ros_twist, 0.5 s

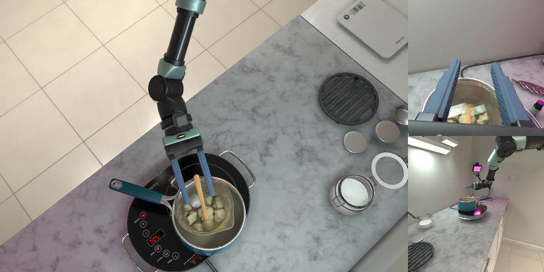R 676 -163 284, 90 -38 -23, -39 -92 0, 44. Camera 847 -249 1089, -31 21 -93, 65 76 -4

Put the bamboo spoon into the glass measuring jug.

twist: {linear: {x: -0.079, y: 0.029, z: 0.075}, angular: {x: 0.14, y: 0.32, z: -0.01}}
gripper: {position: 0.044}
